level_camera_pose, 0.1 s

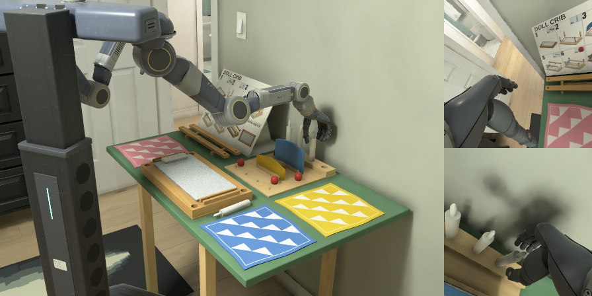R 345 662 1628, 0 100 0, 84 1 54, 46, tips 15 16 125, 21 77 125, 4 77 125, -13 78 122, -28 80 109. L -298 446 1864, 0 100 2, -37 2 -93, 96, tips 15 12 123, 21 -106 124, 4 -106 125, -13 -107 122, -28 -104 102. Base. Camera 783, 0 40 92, 100 0 0
R586666657500600500584501554046t500500500i500500500m500500500r500500500l500500500 L426612716500600502463502407096t500500500i500500500m500500500r500500500l500500500 B500500500

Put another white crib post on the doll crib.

R586670657500600500584500554046r500500499
